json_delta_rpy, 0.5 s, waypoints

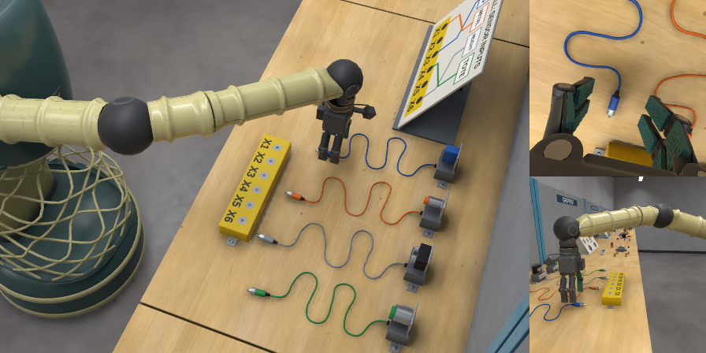R 912 142 53, -1 0 -100, 5 -100 0, 75. Camera 1155 -894 1373, -22 54 -81, 92 39 0

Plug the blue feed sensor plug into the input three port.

{"arm": {"position": {"x": -0.2, "y": 2.4, "z": -29.5}, "grip": 0.25}}
